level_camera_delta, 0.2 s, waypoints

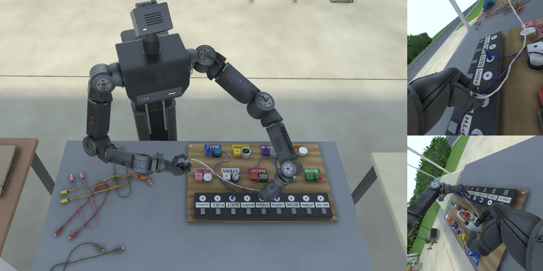R -30 1227 807, 70 11 71, 54 57 -62, 3, tips 15 28 90, 15 48 91, 6 38 53, -8 36 47, -18 35 43. L 291 1372 719, -7 99 9, 77 0 64, 3, tips 13 -27 105, 15 -46 104, 5 -38 53, -8 -36 47, -18 -35 43. Base. Camera 1436, 2 79 61, 100 -3 0

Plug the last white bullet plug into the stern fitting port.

R501500499500500500497t501506498i501493496m500500500r500499500l500500500 L500510502501500500497t502479493i503517493m500500500r500501500l500500500 B500500500
